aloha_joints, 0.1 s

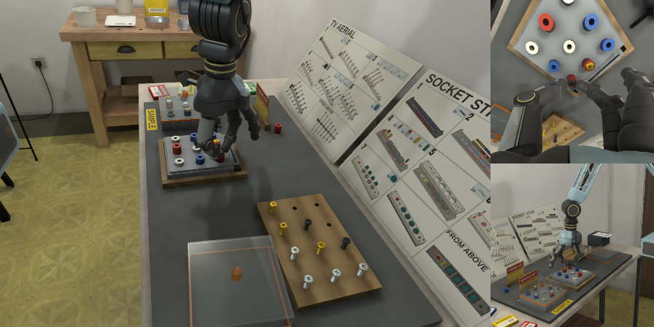R joints -21 33 17 122 -21 25 9, 511 327 84, 3 4 -100, 71 71 5, 14, tips 0 -20 176, 30 95 176, 0 17 178, -30 95 176. Torso joints 567. Camera 434 -233 483, 19 77 -61, 98 -18 7
[-0.373, 0.583, 0.297, 2.124, -0.366, 0.434, 0.164, 0.09, 0.000, -0.020, 0.176, 0.030, 0.095, 0.176, 0.000, 0.017, 0.178, -0.030, 0.095, 0.176, 0.567]

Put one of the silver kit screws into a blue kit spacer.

[-0.373, 0.583, 0.297, 2.125, -0.366, 0.434, 0.164, 0.16, 0.000, -0.025, 0.176, 0.030, 0.112, 0.167, 0.000, 0.023, 0.178, -0.030, 0.111, 0.167, 0.567]
